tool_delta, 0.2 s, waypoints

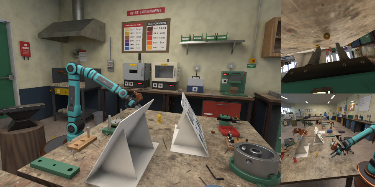R 18 383 1387, 77 59 -26, 31 0 95, 49. Base. Camera 445, 0 17 99, 100 -2 0

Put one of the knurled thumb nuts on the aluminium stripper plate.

R502500502500500500500 B500500500
